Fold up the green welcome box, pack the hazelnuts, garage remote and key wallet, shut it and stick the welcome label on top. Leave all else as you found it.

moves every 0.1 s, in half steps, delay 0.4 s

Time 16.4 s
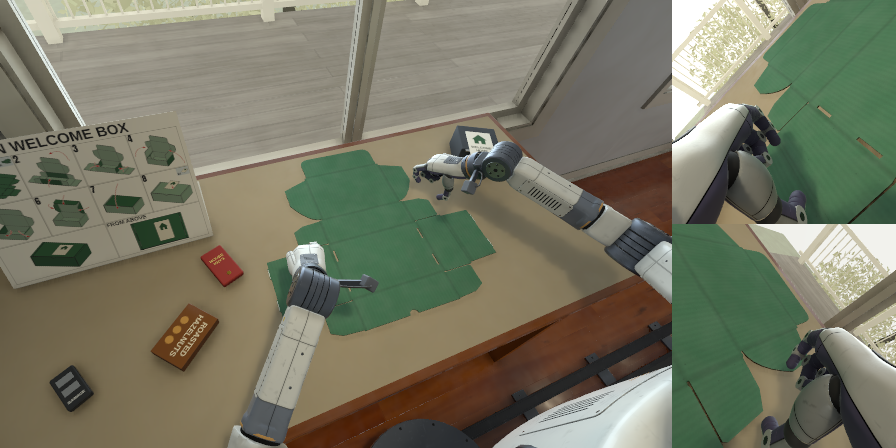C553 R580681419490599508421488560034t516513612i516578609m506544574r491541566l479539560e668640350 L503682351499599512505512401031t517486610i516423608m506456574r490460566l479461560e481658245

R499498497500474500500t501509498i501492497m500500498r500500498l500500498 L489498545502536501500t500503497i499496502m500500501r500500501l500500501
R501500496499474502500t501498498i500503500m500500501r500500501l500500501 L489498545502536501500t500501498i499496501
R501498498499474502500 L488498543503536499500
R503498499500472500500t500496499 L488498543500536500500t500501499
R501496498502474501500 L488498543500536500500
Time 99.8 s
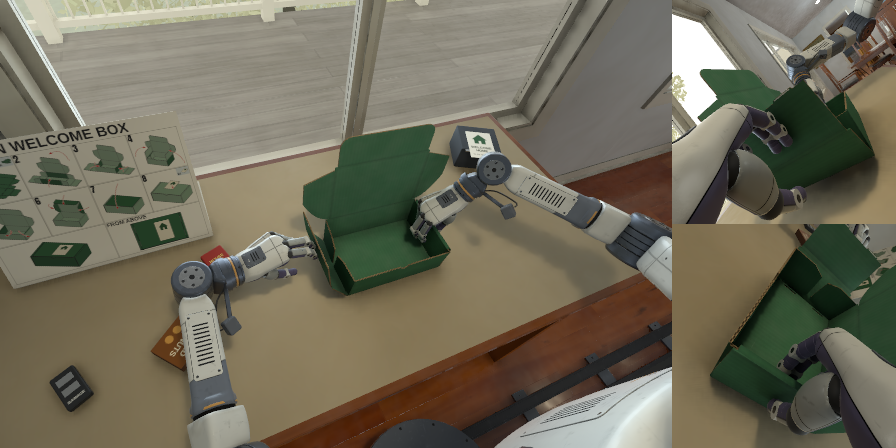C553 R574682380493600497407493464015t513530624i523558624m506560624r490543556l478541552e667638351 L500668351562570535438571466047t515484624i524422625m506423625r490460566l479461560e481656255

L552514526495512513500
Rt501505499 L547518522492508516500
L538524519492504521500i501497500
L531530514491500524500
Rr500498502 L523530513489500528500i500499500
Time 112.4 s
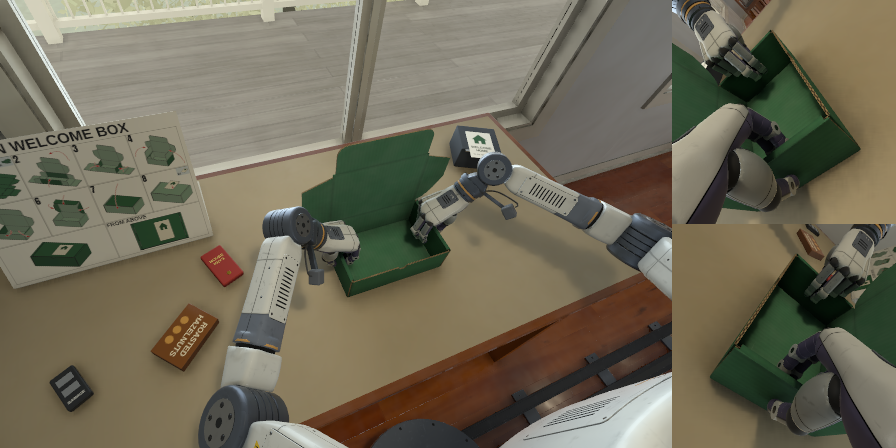C553 R574682380494600498407493463015t513529624i523558624m506560624r489543556l478541552e666638351 L520682359507599510407510465008t512469623i523447622m506445622r490456555l478458552e481648271

R499514502t505504497i501511501m500510501r501498505l500500503 Lt501509500i501477503m500477503r499499512
R499512502t505503497i501511501m500510501r500497506l500499504 L500548500t502525501i501466503m500470503r500498512l501503503
R499508502t504502498r500499509l501499502 L499544497t503542499i501459502m500466503r500498517l501501503
R497506501t502500499i500503500r500498511l501498504 L497540497t502537499i500471500m500468501r500497516l501502506
R497504501t501498500r500499511l501499504 L497536497t501521498r499497516
R497502503t500497500i500501500r500500510 L500534500i500494498r499497516
R499504504t499496501r500501508 L502534501m500497499r499499519
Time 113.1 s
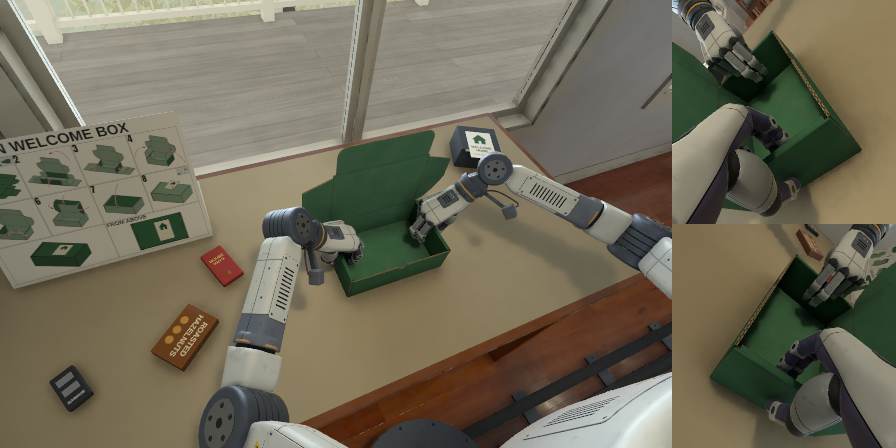C553 R574681380493600497407493463025t517529623i523569625m506570625r490541558l478540555e667638351 L520682359507599510407510464048t513484624i524420626m506421625r490456558l478460554e481648271

R498498506t498496501r500501507l500500501 L502528501r499499519l501500501
R498472506t497496501r499501506 L502492501
R498442506498500499500t498497501r499501503e505470515 L502452501
R504422506500502500500r500500497 L498422499490496498500r500496512
R512420502500506500500 L490404494496490500500r501502497
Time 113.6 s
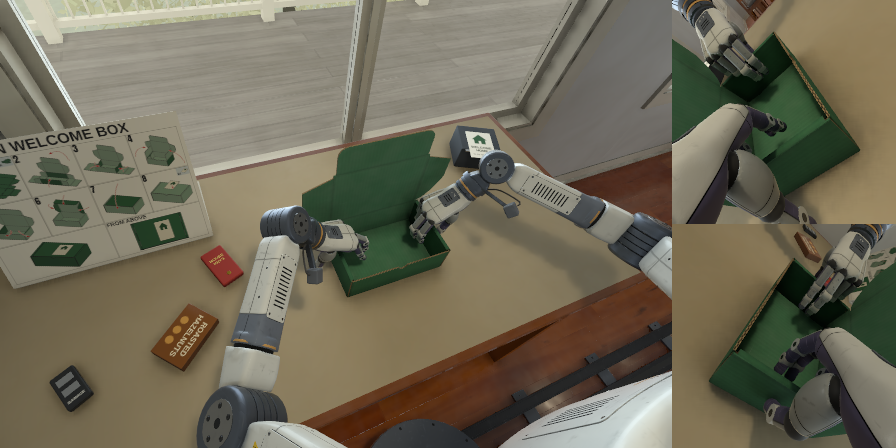C553 R574680379493600497407492464031t518526623i524571625m506571625r491539569l479539559e667637351 L519681359508599509407511464096t515512623i524398626m506394626r490458565l478461559e480648271

R522430498499514502500r500499496 L477422482497478501500r501504489e470466484
R530446501499522504500r500500498 L466448478497466501500r501504488
R541462505500530504500r500501497 L450476474496452500500
R550470504500536504500r500501497 L443490470496444500500
R554472504500538506500r500500498 L441496464496440500500r500500498
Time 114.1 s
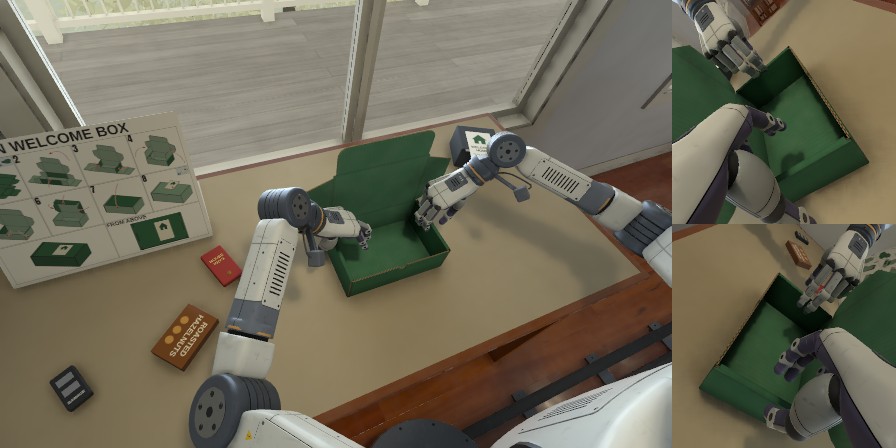C553 R575665380493600496406492466034t515522624i524571625m506571625r490539570l479539560e671630354 L518666358507600504409508459096t515512623i524398625m506394625r489456579l479461560e476641272

R555472502500538506500r500500499 L439496464496440500500r500500498
R552474503500538506500 L438498466495440502500r500500498
R552474503500538504500 L438500466497440503500i500497499r500500498
R554474504500538504500 L438498466497438503500
R555474502500538504500 L436498465497438501500r500501498
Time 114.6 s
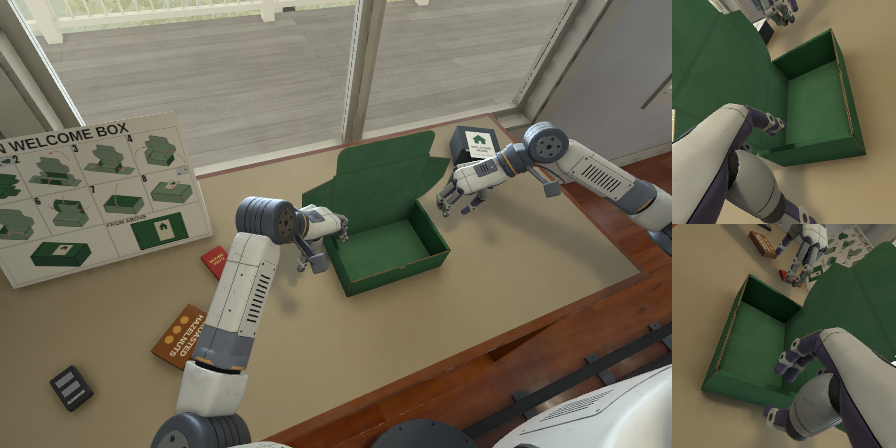C553 R586655381488599499401488494034t515522624i524571625m506571625r490540566l479539560e687626347 L505660350505600504435506424096t515512623i524397625m506394625r490459569l479461560e468638255

R553474501500538506500 L436498465496440500500
R549474502500536506500 L436500465496440500500
R542478503500532504500 L434504466497438503500
R535482503501526503500 L430510465497438503500
R525488501501518503500 L425518461497440501500
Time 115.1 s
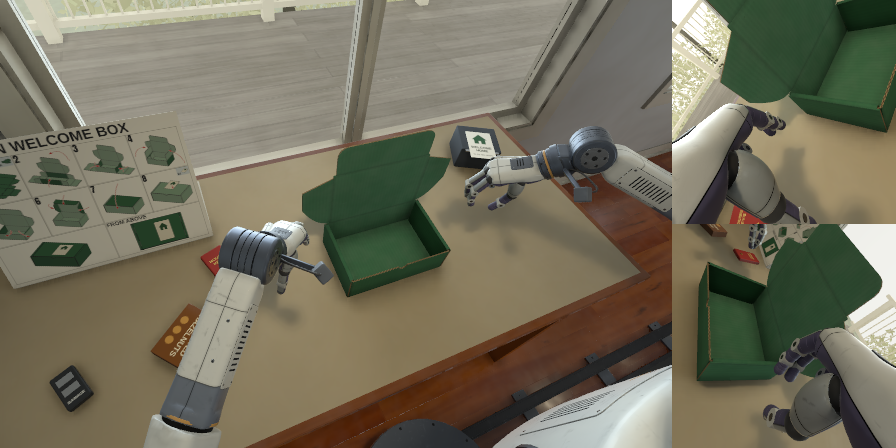C553 R599648382484599504405484526034t515522624i524571625m506571625r490540566l479539560e703620338 L490660342502600503481503402096t515512623i524395625m506394625r490460566l479461559e463633239

R515492501501510503500 L420524458498440499500
R506498500500506500500 L416528457498438499500
R502500501 L413532458500438500500
L411534457500438500500
L413534458500440500500
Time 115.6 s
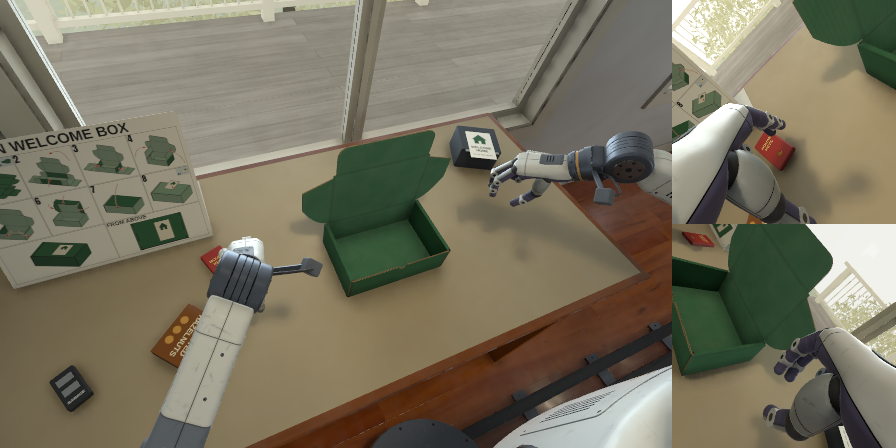C553 R608644383482598508414480546034t515522624i524571625m506571625r490540566l479539560e711614331 L472662333500600501532501405096t515512623i524395625m506394625r490460566l479461559e462628228

L418532458499442502500
L423530462499446502500
L441522471498458499500
L462516481498472499500
L482508491500486500500
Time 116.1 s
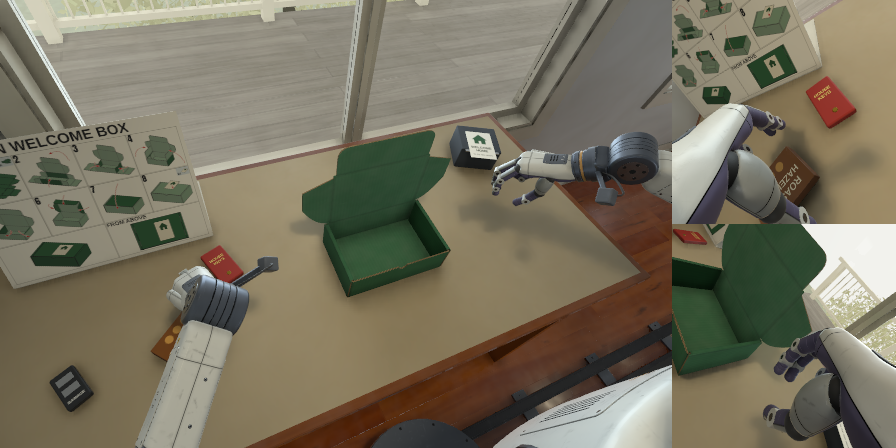C553 R609643383482598509414480548034t515522624i524571625m506571625r490540566l479539560e711614331 L451669322501600501575500434096t515512623i524395625m506394625r490460566l479461559e462626222

hold
hold
hold
hold
hold
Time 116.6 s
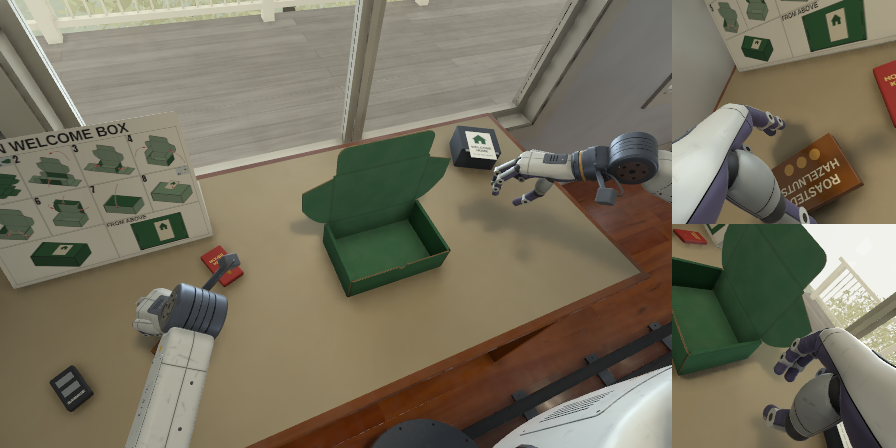C553 R608643383482598509414480548034t515522624i524571625m506571625r490540566l479539560e711614331 L440673316500600501590500457096t515512623i524395625m506394625r490460566l479461559e462627221

hold
L501498498
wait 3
L500502500t500498501i500502501m500501500
L500510500t500490502i500505501m500505500
L500522500
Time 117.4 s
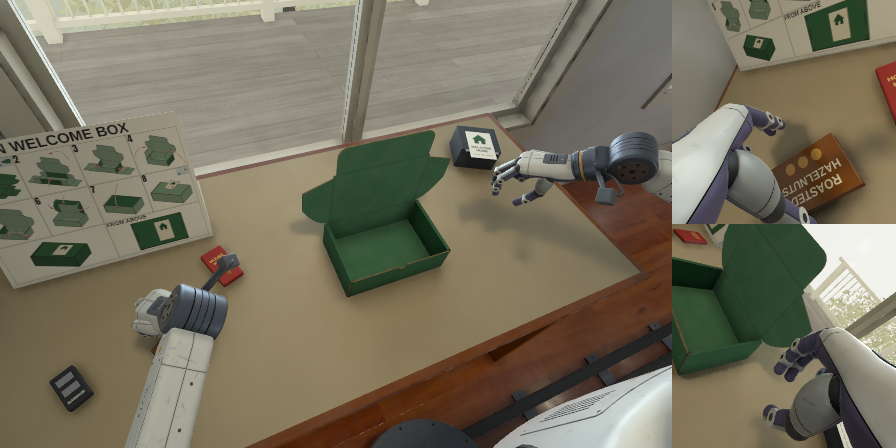C553 R608643383482598509414480548034t515522624i524571625m506571625r490540566l479539560e711614331 L440673316500600501590500457096t515512623i524395625m506394625r490460566l479461559e462627221

L498538499t500493501i500505500m500505500
L498550499t500496500i500504500m500505500
L498556499i500504500m500505500
L498552499t500497500i500504500m500505500e506516502
L500542500t500497500i500504500m500505500e506512502
L500528500t500497500i500504500m500505500e504508501
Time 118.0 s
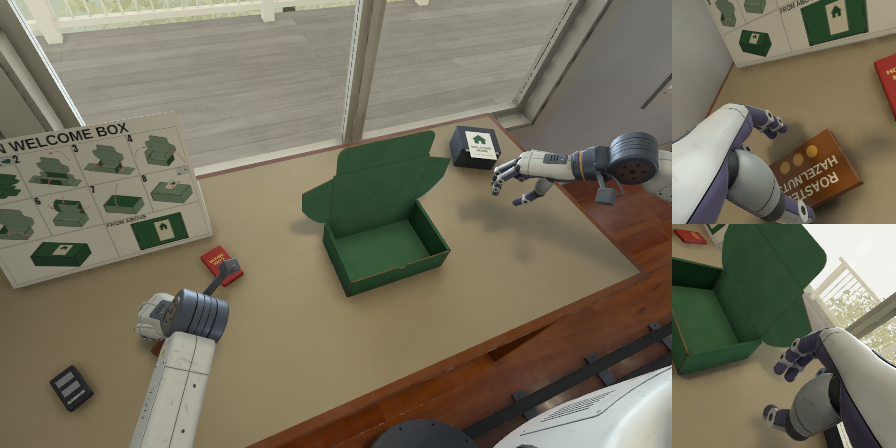C553 R608643383482598509414480548034t515522624i524571625m506571625r490540566l479539560e711614331 L440680316500600500590500457086t515502625i523403626m506400625r490460566l479461559e463629221

L500516500t500497500i500504500m500505500
L500508500t500497500i500504500m500505500
L500502500t500497500i500504500m500505500
L500502500t500501500i500499500m501500500
Lt500495500i500501500m500502500
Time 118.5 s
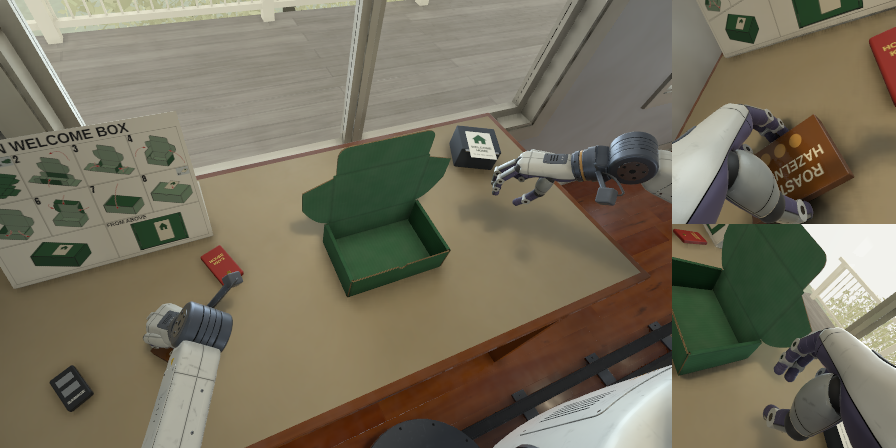C553 R609643383482598509414480548034t515522624i524571625m506571625r490540566l479539560e711614331 L440689316500600500590500457075t515498625i523409626m506408625r490460566l479461559e465632221

L500502500t500489500i500504500m500504499r500500497l500500497
L500502500t501484500i500507500m500507499
Lt501486500r500500497
Lt501485500i500508500m500509500r500500497l501499498
Lr500500497l501499498
Ll501499498
L500494500r500500497l500500498
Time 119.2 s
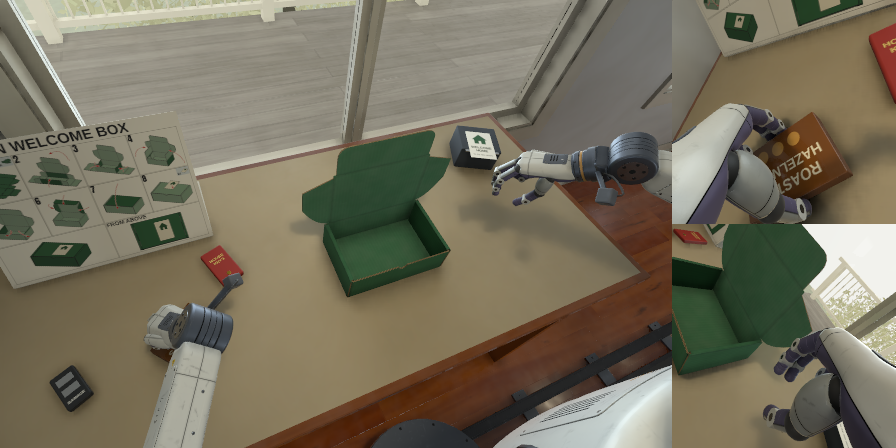C553 R609643383482598509414480548034t515522624i524571625m506571625r490540566l479539560e711614331 L440689316500600501590500457070t515496625i524411625m507411625r490460563l479461557e465633221

L500484500
L502462501r500499497l500500498
L504438501
L518422509500504500500
L542422520500510500500r500499499l500499499
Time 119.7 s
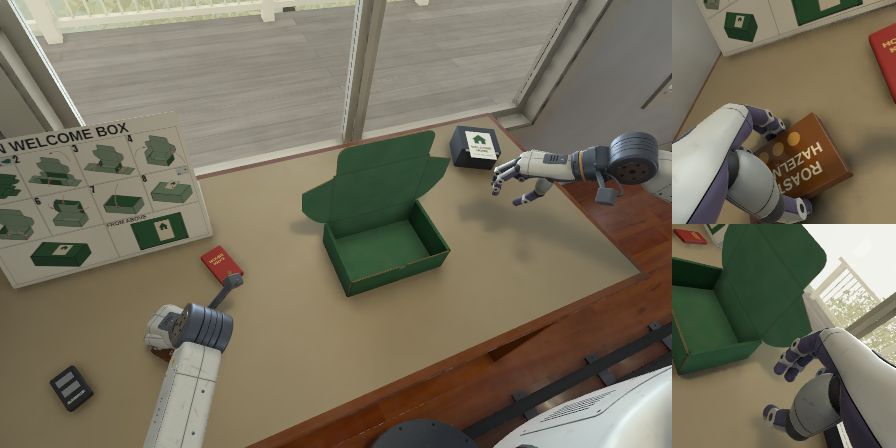C553 R608643383482598509414480548034t515522624i524571625m506571625r490540566l479539560e711614331 L440688316500600500590500457070t515496625i524411625m507411625r490460559l479460554e465632221

L570432535500516500500
L594446547500522500500
L608452554500526500500r499499499l500499499
L613454556498528499500
L613460556498528499500
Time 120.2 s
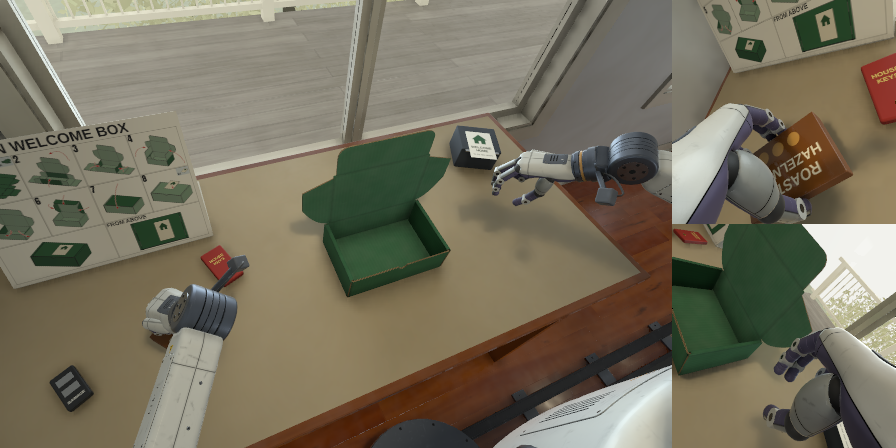C553 R608643383482598509414480548034t515522624i524571625m506571625r490540566l479539560e711614331 L447672320500600501588500452070t515496625i524411625m507411625r490459557l478459552e463629224

L613466558500528500500e516532586
L611476558500526500500e522528588
L612484560500528500500e528528590
L610494559500528500500e535528588
L612500560500528500500e540526586
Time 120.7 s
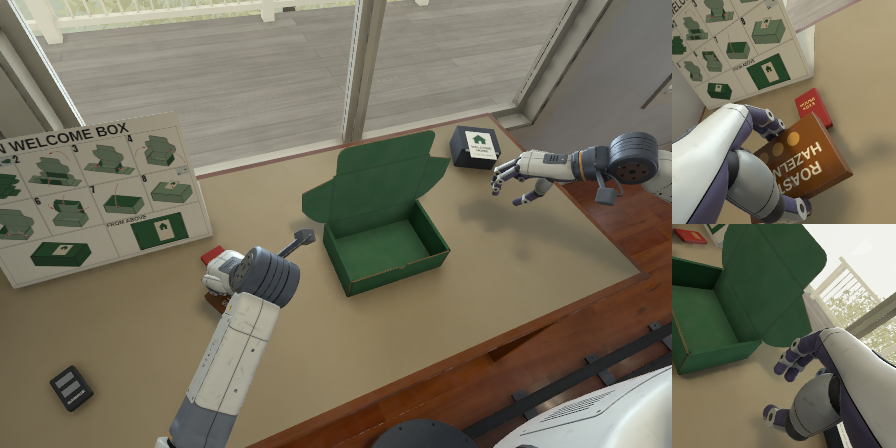C553 R608643383482598509414480548034t515522624i524571625m506571625r490540566l479539560e711614331 L474662333500600500574500433070t515496625i524411625m507411625r490458556l478458551e466638241

L609502561501526498500e543522583
L607504561501526498500e546518580
L610506559500528500500e549516579
L610506559500528500500e552510578
L606508558500526500500
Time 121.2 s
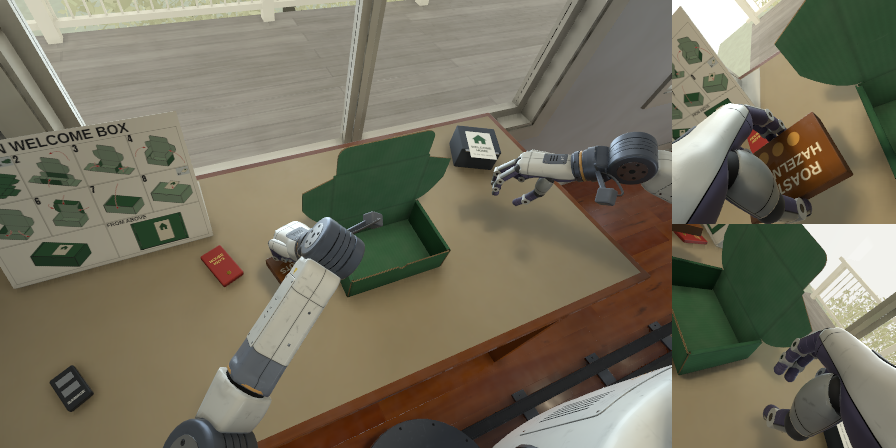C553 R608643383482598509414480548034t515522624i524571625m506571625r490540566l479539560e711614331 L502660348500600500557500418070t515496625i524411625m507411625r490458556l478458551e474644263

L597512554503524499500
L579520541503518499500
L547532522501510498500
L520530510500504500500
hold
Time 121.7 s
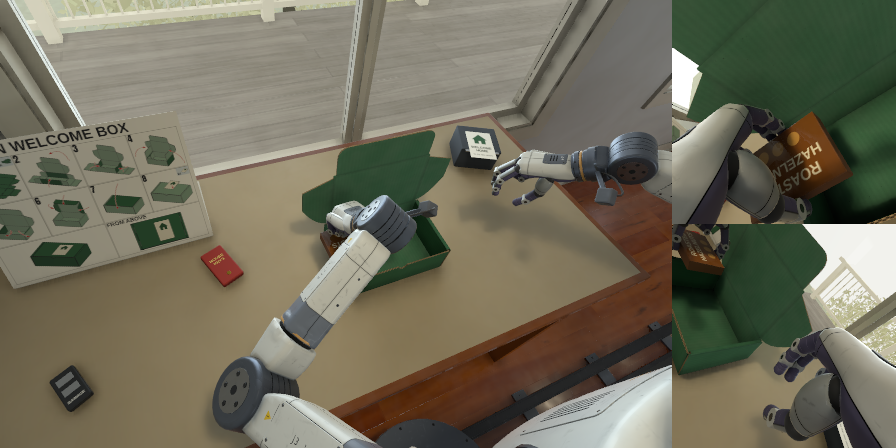C553 R609643383482598509414480548034t515522624i524571625m506571625r490540566l479539560e711614331 L528662363500600500537500407070t515496625i524411625m507411625r490458556l478458551e487647282

R500500500 L500504500
hold
hold
L500498500
hold
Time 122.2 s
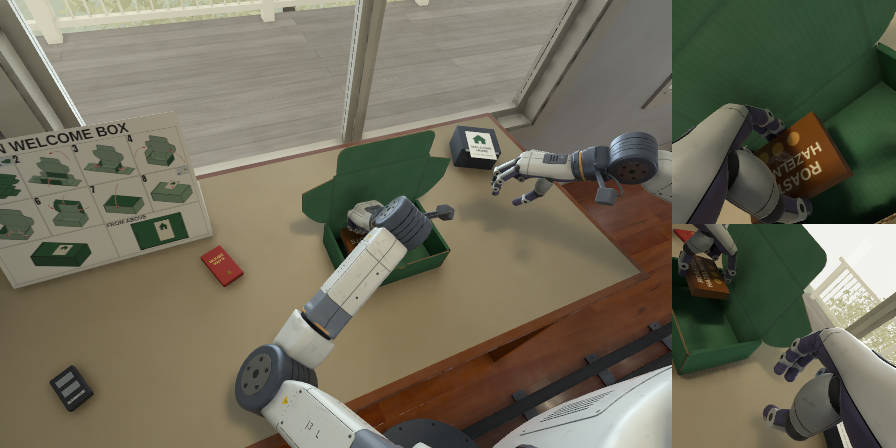C553 R608643383482598509414480548034t515522624i524571625m506571625r490540566l479539560e711614331 L534667366500600500532500405070t515496625i524411625m507411625r490458556l478458551e491649284

hold
L500498500
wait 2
L500518500
L500538500
L498560499
L500566500
L500568500
L500562500e503516482
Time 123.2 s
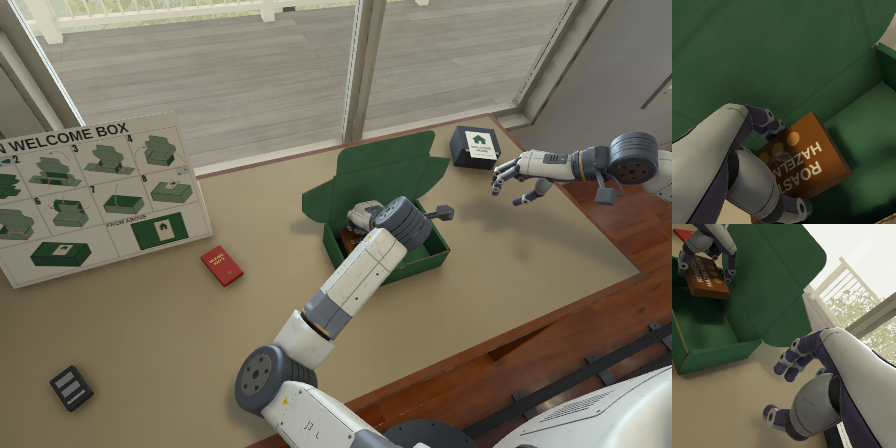C553 R609643383482598509414480548034t515522624i524571625m506571625r490540566l479539560e711614331 L534669366500600500532500405070t515496625i524411625m507411625r490458556l478458551e491651283

L500552500e501510485
L500536500
L500518500
hold
L500500500
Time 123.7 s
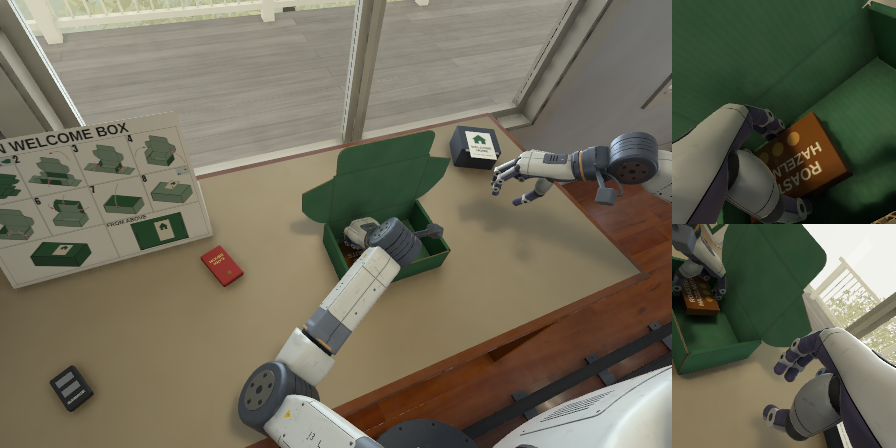C553 R609643383482598509414480548034t515522624i524571625m506571625r490540566l479539560e711614331 L534685366500600500532500405070t515496625i524411625m507411625r490458556l478458551e492655278

hold
hold
Lt501492500i500504500m500504499r500499500
Lt501500500i500501500m500501500r500500499
Lt500502500i500498500m500498500r500501500
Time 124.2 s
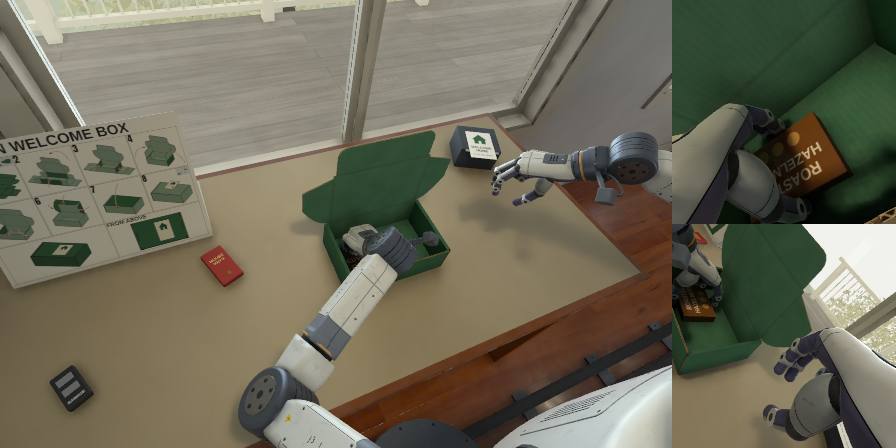C553 R609643383482598509414480548034t515522624i524571625m506571625r490540566l479539560e711614331 L534688366500600500532500405070t515496625i524411625m507411625r490458556l478458551e493656277

L502498501t500504500i500496500m500496500r500501500
Lt499508500i500490500m500489500r500501502l500501501
Lt499508500i500491500m500491500r500501504l501503503
Lt500504500r500501507l500501503
Li500499500l501502506
Lt500499500
L500498500r500500502
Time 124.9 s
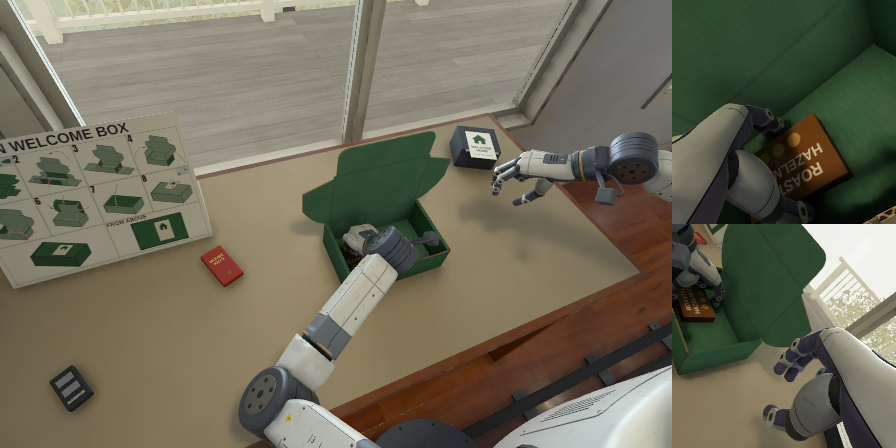C553 R609643383482598509414480548034t515522624i524571625m506571625r490540566l479539560e711614331 L534688366500600500532500405088t515505624i524402625m507402625r490459558l478459552e493656277

Lr500500502l500500502
L500496500r500500502l500500502
L500474500r500500502
L500430500
L500396500
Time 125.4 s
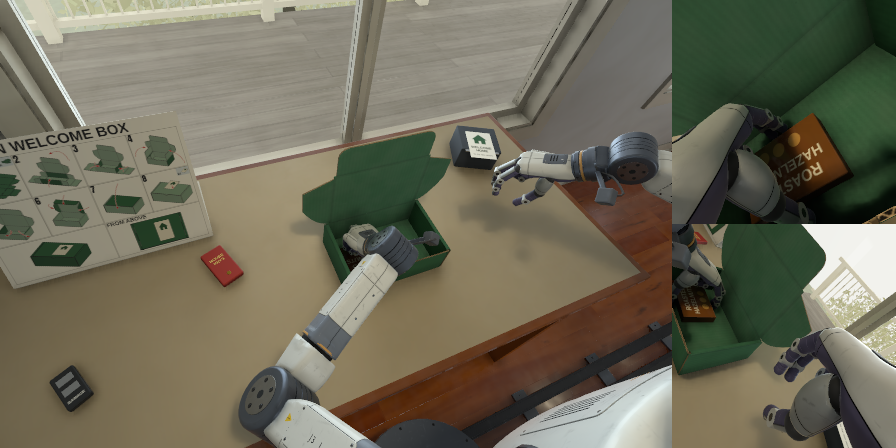C553 R609643383482598509414480548034t515522624i524571625m506571625r490540566l479539560e711614331 L534688366500600500532500405090t515505624i524401625m507401625r490460564l479461558e493656277

L500386500
L501404498e493464536
L498430499e494470528
L498460499e496482516
Le499492508
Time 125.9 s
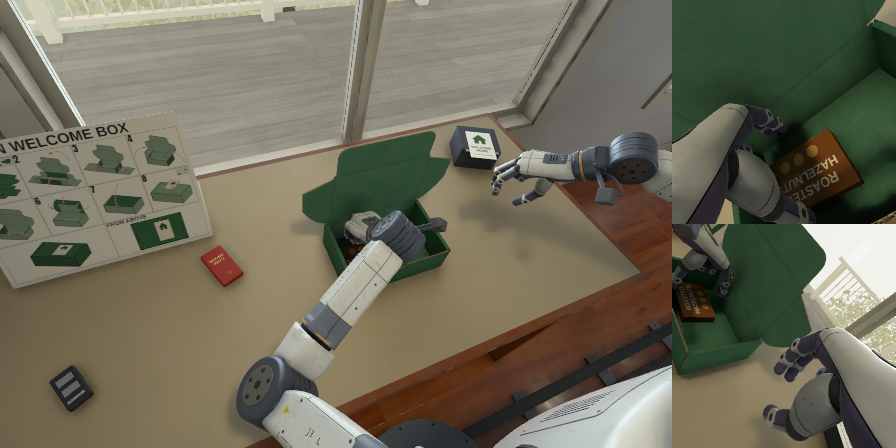C553 R609643383482598509414480548034t515522624i524571625m506571625r490540566l479539560e711614331 L534671366500600501532501405090t515505624i524401625m507401625r490460566l479461560e492651282

hold
hold
hold
hold
hold
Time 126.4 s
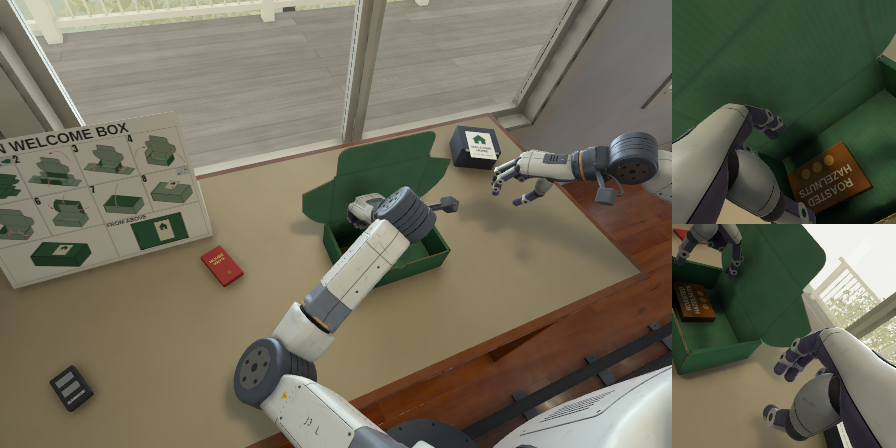C553 R609643383482598509414480548034t515522624i524571625m506571625r490540566l479539560e711614331 L534661366500600500532500405090t515505624i524401625m507401625r490460566l479461560e491647286

hold
L500502500
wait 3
B500504500
B500517500
B499533500
B499543500
B500543501
B500532501
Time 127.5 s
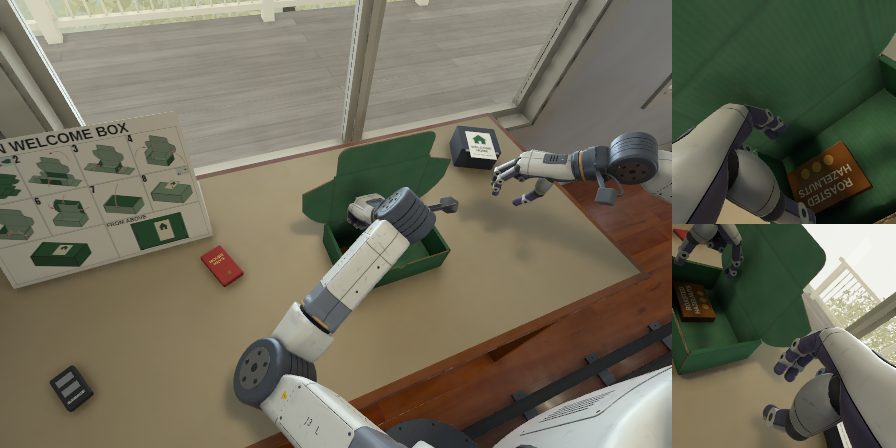C553 R608644383482598508414480548034t515522624i524571625m506571625r490540566l479539560e708614330 L534661366500600500532500405090t515505624i524401625m507401625r490460566l479461560e488647285

hold
hold
hold
hold
hold
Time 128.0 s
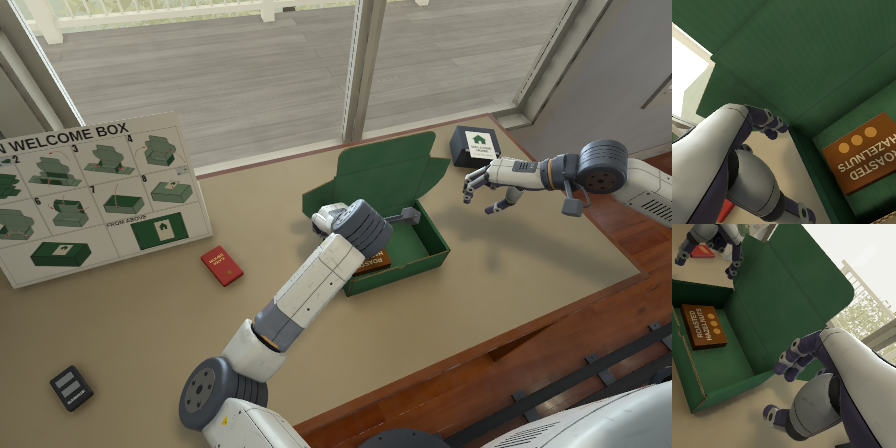C553 R588643375483598509414481548034t515522624i524571625m506571625r490540566l479539560e692614324 L514661358501600501533500405090t515505624i524401625m507401625r490460566l479461560e472647278

hold
hold
hold
hold
hold
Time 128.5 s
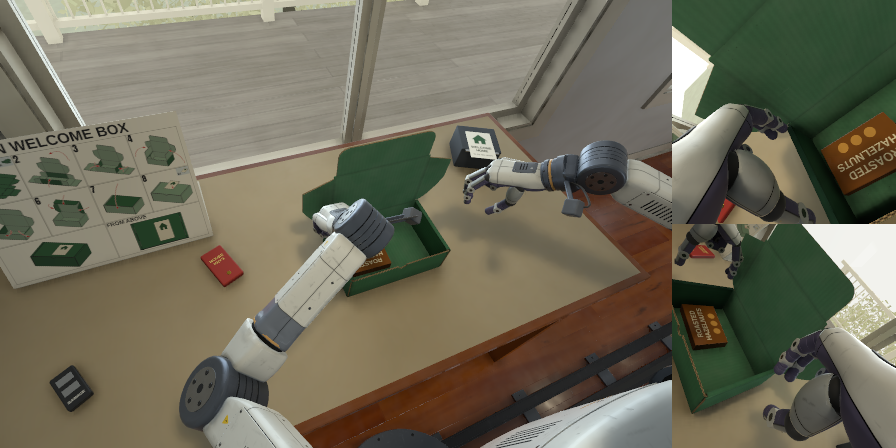C553 R590643376482598509414480548034t515522624i524571625m506571625r490540566l479539560e693614324 L516661359500600500532500405090t515505624i524401625m507401625r490460566l479461560e473647279

hold
L486500492499504502500t500495500i500505500m500505500
L469498481500510504500
L435498462500518506500i500505500
L407496445501526509500t500498500i500501500
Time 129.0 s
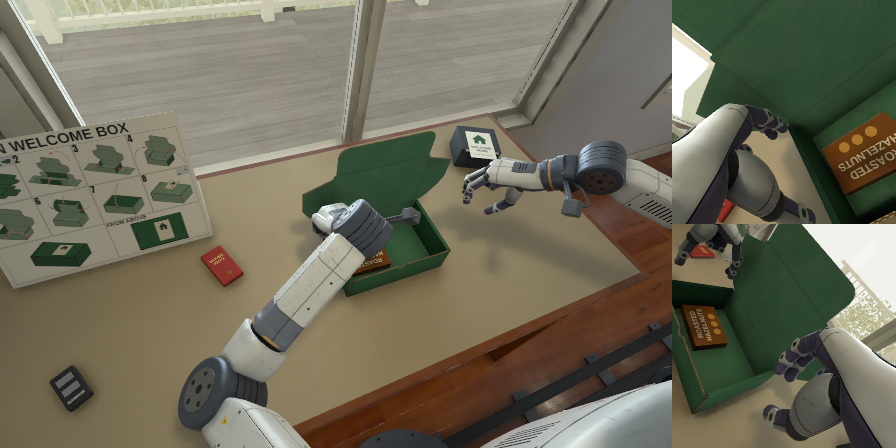C553 R590643376482598509414480548034t515522624i524571625m506571625r490540566l479539560e692614324 L516661359500600500532500405090t515505624i524401625m507401625r490460566l479461560e473647279

L386496435500530511500t500493501i499504501m500504500r500500499l500500499
L379496430500534511500t500497500i500502500m500502500r500499500l501500500
L381496431498534510500t500492500i500504500m500504500r500499498l500500498
L379494430499534513500t500503499i500497499m499500500r500500501l500500501
L379494430499534513500i500498500m500499500e441424368
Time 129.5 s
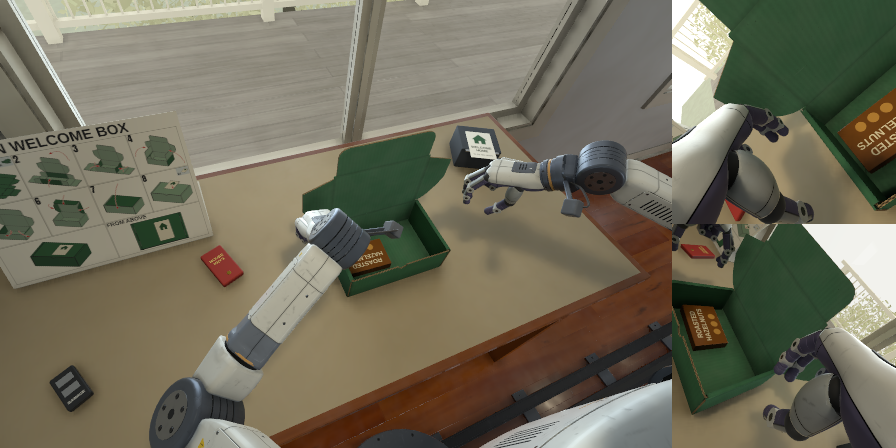C553 R590643376482598508414480548034t515522624i524571625m506571625r490540566l479539560e692614324 L502661351495600501519502402079t515500625i524406625m507405625r490460566l479461560e459644263

L377496429499536513500
L379498430500534511500m500499500
L381502431501532509500
L382508433501530509500
L381514435501528509500
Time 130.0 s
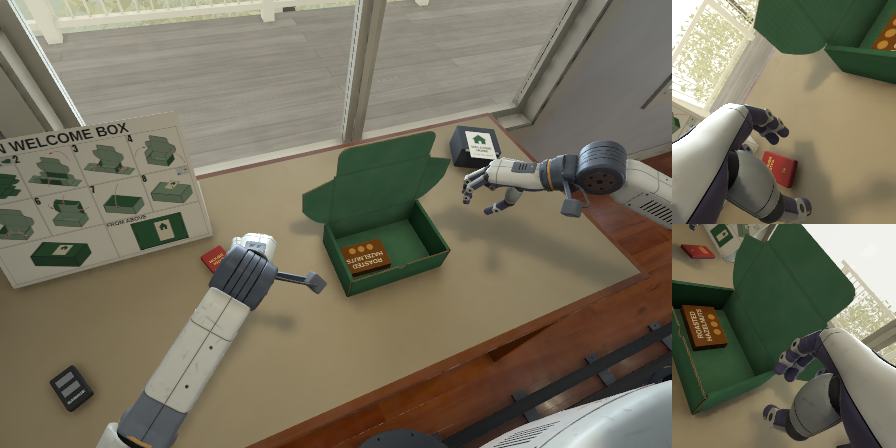C553 R590643376482598508414480548034t515522624i524571625m506571625r490540566l479539560e692614324 L472660333485599503489502401076t515498624i524407625m506408625r490460566l478461560e443628230

L384522438502528507500
L383526438502526505500
L386530439502526505500
L386530439502526505500
L386530439502526505500
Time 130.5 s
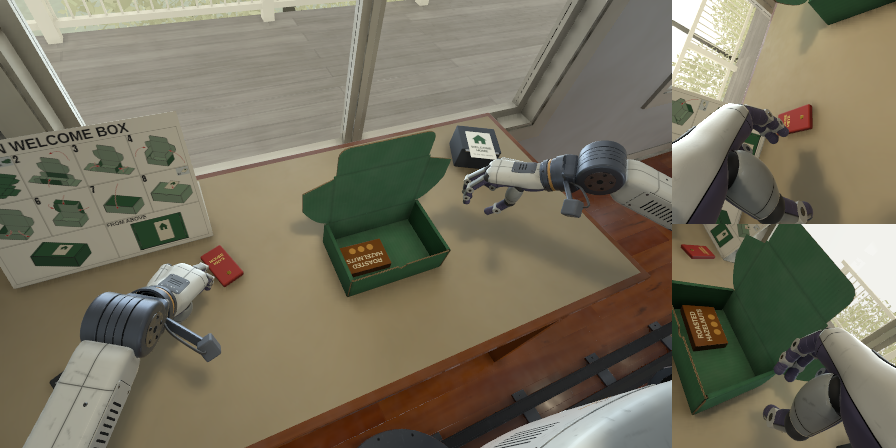C553 R590643375482598509414480548034t515522624i524571625m506571625r490540566l479539560e692614324 L442661317479597509464500407077t515499624i524407626m506407625r490460566l478461560e441608208

L388530440502526505500
L392528441502526505500
L402526447502522505500
L424520458503518503500
L451516472501512503500
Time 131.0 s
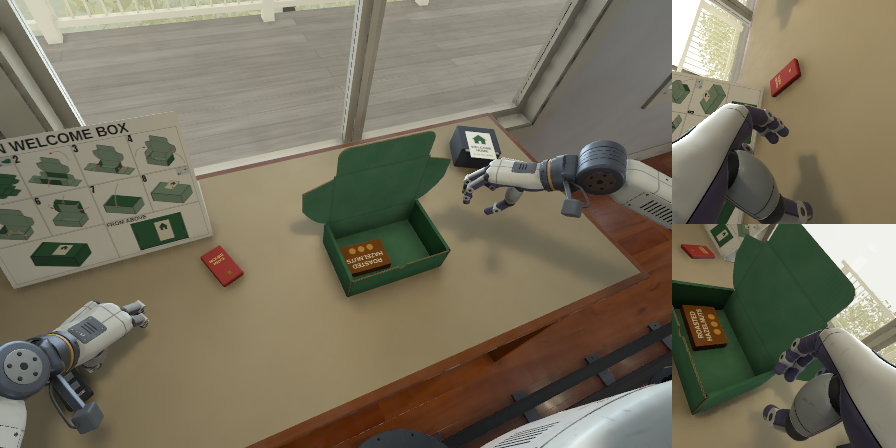C553 R590643376482598509414480548034t515522624i524571625m506571625r490540566l479539560e692614324 L414668301477596516445500417077t515499624i524407626m506407625r490460566l478461560e442603204

L477508487
hold
hold
hold
hold
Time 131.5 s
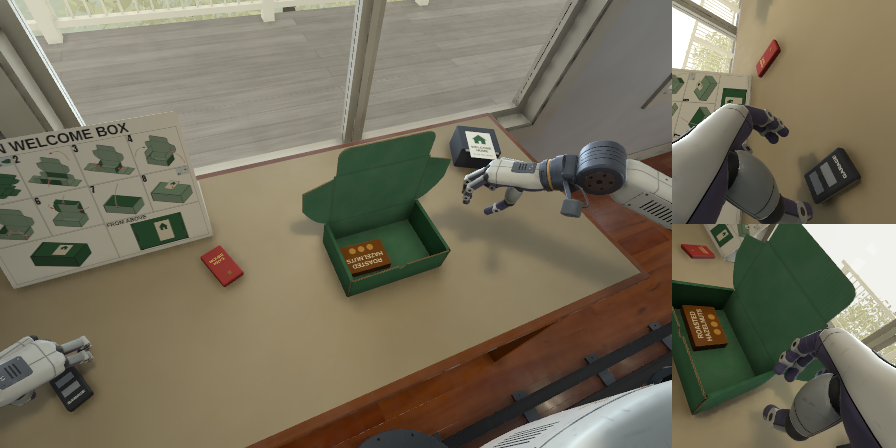C553 R590643375482598509414480548034t515522624i524571625m506571625r490540566l479539560e692614324 L395673291478595521432501426077t515499624i524407626m506407625r490460566l478461560e441611209

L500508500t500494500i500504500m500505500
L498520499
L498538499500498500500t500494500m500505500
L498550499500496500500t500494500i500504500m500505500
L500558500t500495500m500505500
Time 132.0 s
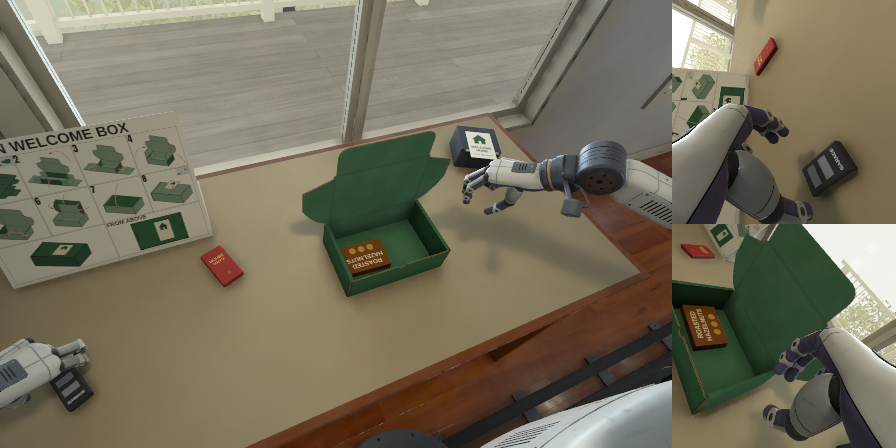C553 R590643376482598509414480548034t515522624i524571625m506571625r490540566l479539560e692614324 L394674291477595521432500426076t515498624i524408626m506408625r490460566l478461560e441611209

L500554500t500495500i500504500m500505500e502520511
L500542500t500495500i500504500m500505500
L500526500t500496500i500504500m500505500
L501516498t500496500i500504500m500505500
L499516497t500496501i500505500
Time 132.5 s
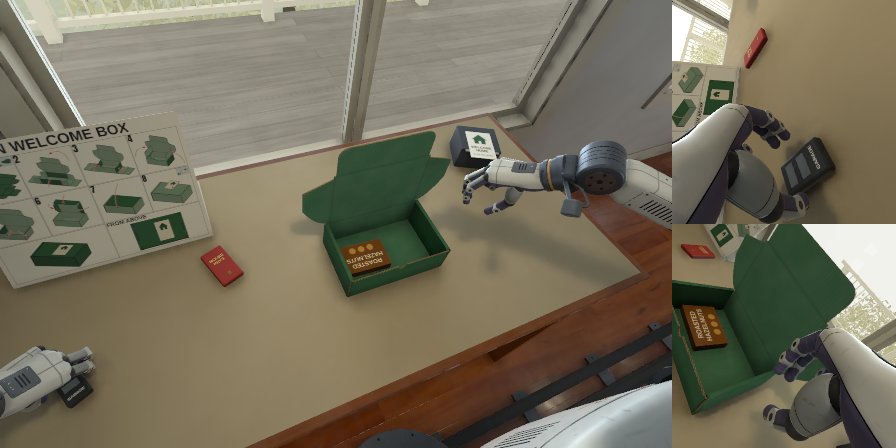C553 R590643375482598509414480548034t515522624i524571625m506571625r490540566l479539560e692614324 L394686291477595520434500425059t515489624i524414626m506416625r490460566l478461560e442617211

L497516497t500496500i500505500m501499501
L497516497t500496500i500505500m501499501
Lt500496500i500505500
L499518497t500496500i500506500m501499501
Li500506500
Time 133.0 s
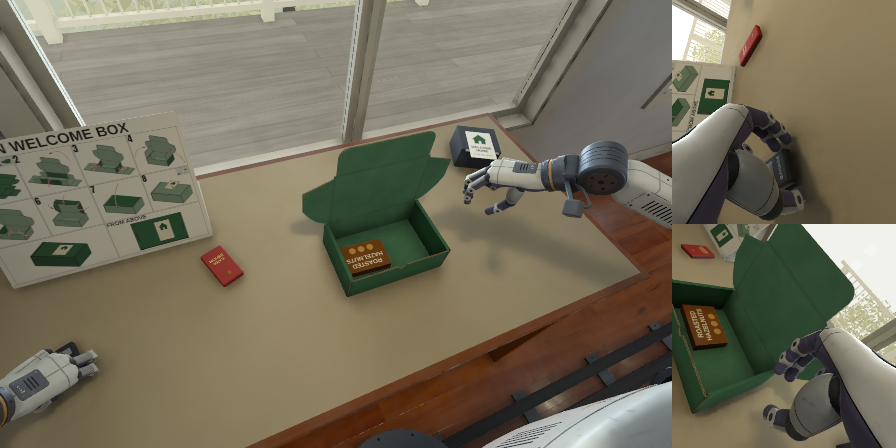C553 R591643375482598509414480548034t515522624i524571625m506571625r490540566l479539560e692614324 L394687291477595522434502425048t515483625i524421626m506420624r490460566l478461560e442618212

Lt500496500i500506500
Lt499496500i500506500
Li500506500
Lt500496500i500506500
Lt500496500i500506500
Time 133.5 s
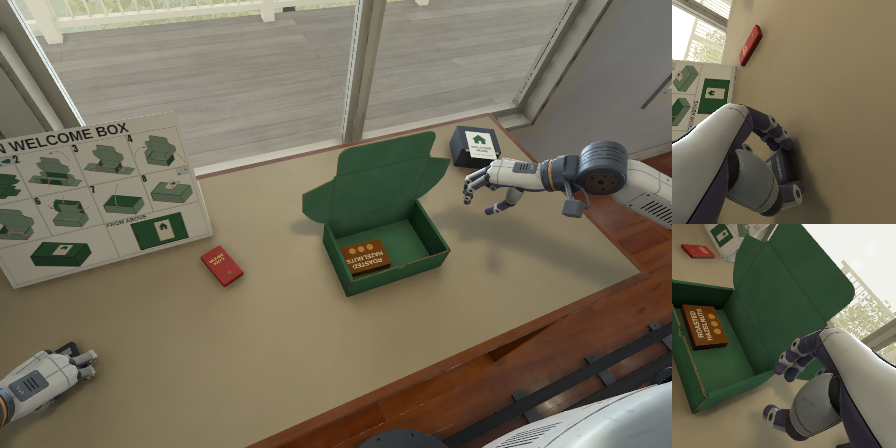C553 R591643375482598509414480548034t515522624i524571625m506571625r490540566l479539560e692614324 L394688291477595522434502425039t516478624i524429626m506419623r490460566l478461560e442618212

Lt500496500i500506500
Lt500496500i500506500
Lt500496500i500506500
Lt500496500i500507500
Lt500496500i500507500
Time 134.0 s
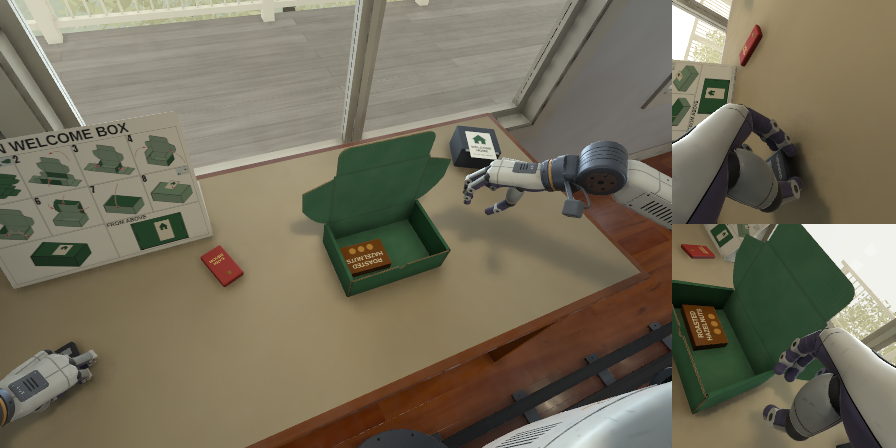C553 R591643375482598509414480548034t515522624i524571625m506571625r490540566l479539560e692614324 L394688291477595522434502425029t515472625i524438626m506419623r490460566l478461560e442618212

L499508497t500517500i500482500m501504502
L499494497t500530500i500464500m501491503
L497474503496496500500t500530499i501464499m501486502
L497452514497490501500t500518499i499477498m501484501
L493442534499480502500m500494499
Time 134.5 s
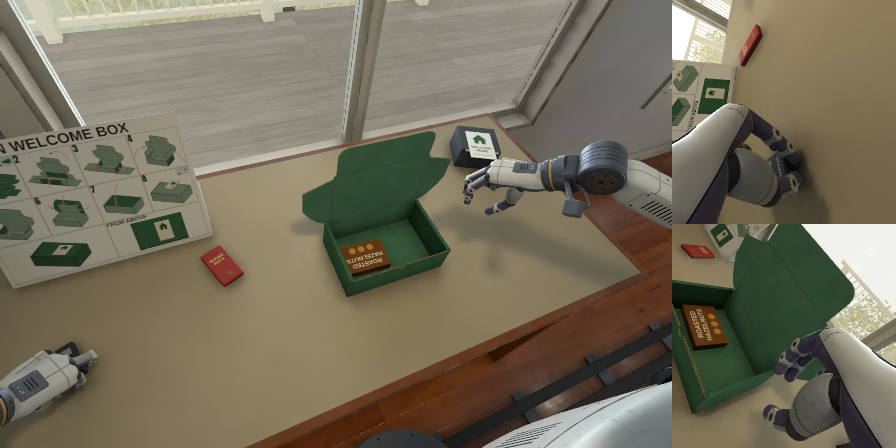C553 R591643375482598509414480548034t515522624i524571625m506571625r490540566l479539560e692614324 L394688291477595522434502425023t515470625i524444627m506419624r490460566l478461560e442618212

L492454555500468500500m500500499
L489472562500464500500i500499500
L490486550500472500500m500502500
L493492529500482500500
L496496511
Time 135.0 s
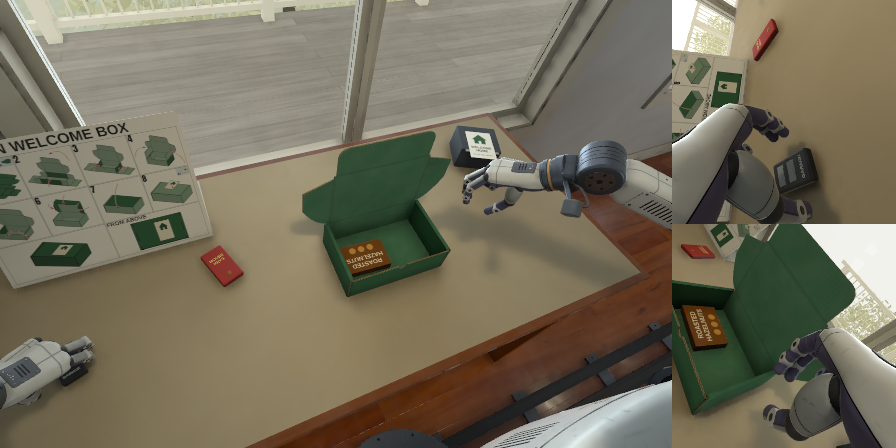C553 R591643375482598509414480548034t515522624i524571625m506571625r490540566l479539560e692614324 L393678297474595518444500417077t515499624i523408625m507406625r490460566l478461560e441614211

hold
hold
hold
L498500499500506500500
L497500497500514500500
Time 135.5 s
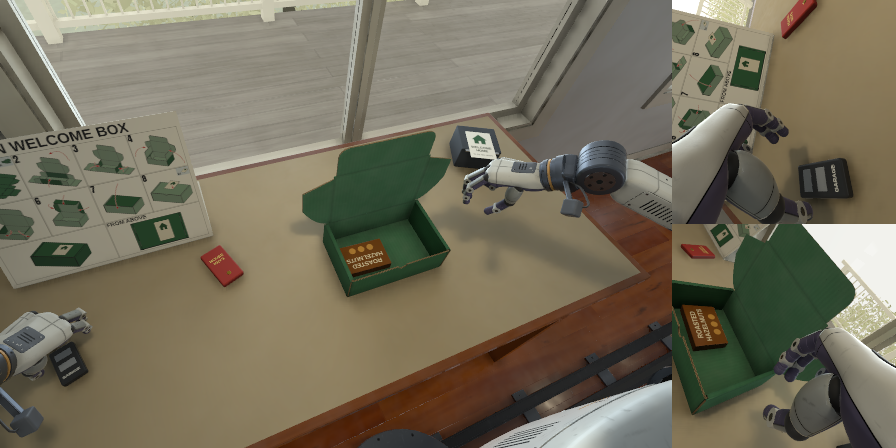C553 R590643375482598509414480548034t515522624i524571625m506571625r490540566l479539560e692614324 L391676303472595514456500410077t515499624i524407625m507407625r490460566l478461560e441616215

L491500495500528500500
L488500493500538500500
L485500494500544500500
L488502493500542500500
L491500495500534500500
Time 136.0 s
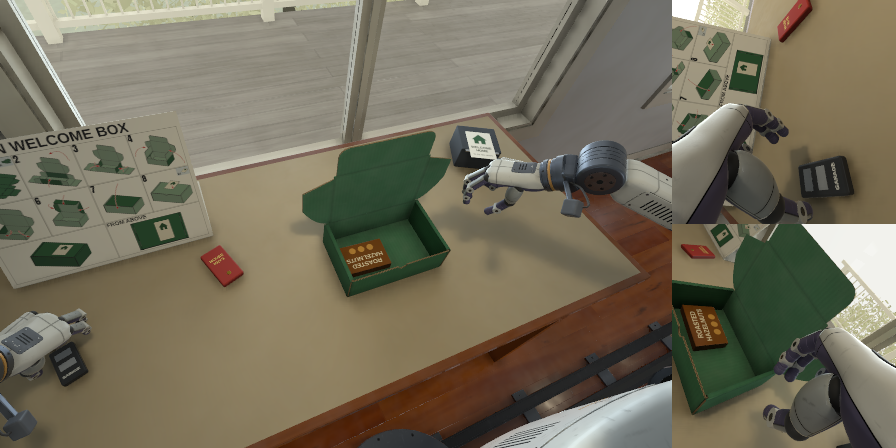C553 R590643375482598509414480548034t515522624i524571625m506571625r490540566l479539560e692614324 L390676303474595516448500414077t515499624i524407625m507407625r490460566l478461560e441618217

L495500496500522500500
L496500499499512502500
hold
L500500500498500499500
hold
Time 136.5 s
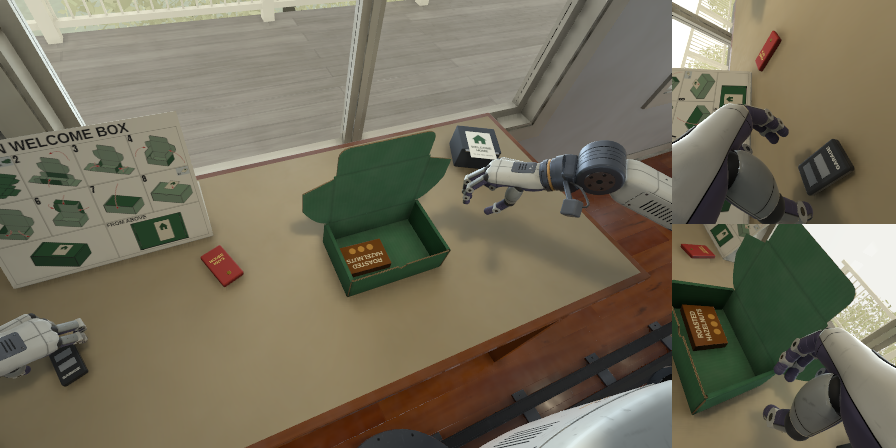C553 R590643376482598509414480548034t515522624i524571625m506571625r490540566l479539560e692614324 L388676302480595524425501434077t515499624i524407625m507407625r490460566l478461560e441622230

hold
L501516498500496500500t500494500i500505500m500505500
L503534499500492500500
L503552497500490500500t500494500i500505500m500505500
L503556499t500495500i500505500m500505500
